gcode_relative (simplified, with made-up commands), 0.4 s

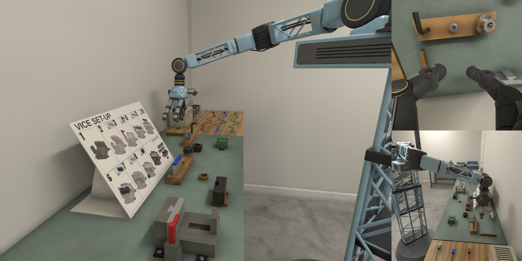R 829 218 137, -4 6 -100, -54 84 7, 31, tips 0 -29 176, 30 125 157, 0 26 178, -30 122 159. Base. Camera -218 911 401, 76 -59 -26, -61 -79 0

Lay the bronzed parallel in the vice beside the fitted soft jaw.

G91 G1 X70.7 Y-25.0 Z-50.2 A-0.5 B-0.1 C6.3 S31.1
